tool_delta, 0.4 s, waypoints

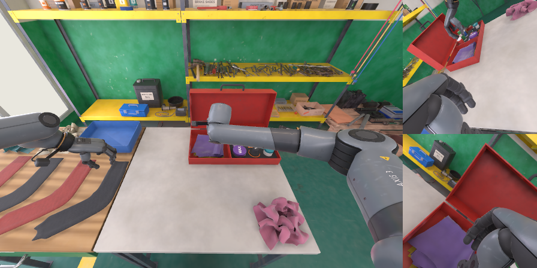R 46 492 526, 0 100 0, 0 0 100, 26, tips 17 25 124, 25 68 125, 6 68 125, -13 41 66. L -384 485 360, 0 100 -1, -85 0 -53, 36, tips 16 -21 123, 26 -73 124, 6 -73 125, -13 -40 67. Base. Head 0 42. Camera 1460, 0 67 74, 100 0 0

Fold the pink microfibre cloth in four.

R500495495499500500501t500500500i500500500m500500500r500500500 L505503497500499500501t500500500i500500500m500500500r500500500 B400500500 E499500
